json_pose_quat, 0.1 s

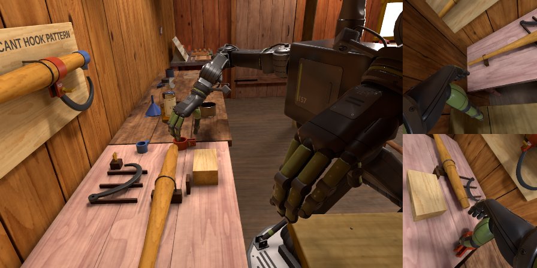R 419 -233 838, 11 -3 -99, 92 38 9, 63, tips 15 8 125, 21 85 126, 4 86 125, -12 86 122, -27 88 109. L 390 359 1014, 0 0 -100, -100 0 0, 96, tips 15 12 123, 21 -106 124, 4 -106 125, -13 -107 122, -28 -104 102. Base. Camera 609 573 1232, -26 -86 -43, -95 31 -5
{"right": {"position": [0.419, -0.233, 0.838], "rotation": [0.052, 0.557, 0.829, 0.018], "gripper": 0.063, "thumb": [0.015, 0.008, 0.125], "index": [0.021, 0.085, 0.126], "middle": [0.004, 0.086, 0.125], "ring": [-0.012, 0.086, 0.122], "little": [-0.027, 0.088, 0.109]}, "left": {"position": [0.390, 0.359, 1.014], "rotation": [0.001, 0.707, -0.707, 0.000], "gripper": 0.096, "thumb": [0.015, 0.012, 0.123], "index": [0.021, -0.106, 0.124], "middle": [0.004, -0.106, 0.125], "ring": [-0.013, -0.107, 0.122], "little": [-0.028, -0.104, 0.102]}, "base": [0.000, 0.000, 0.000]}

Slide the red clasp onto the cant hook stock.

{"right": {"position": [0.423, -0.237, 0.840], "rotation": [0.059, 0.608, 0.791, -0.028]}, "left": {"rotation": [0.002, 0.707, -0.707, 0.000]}}
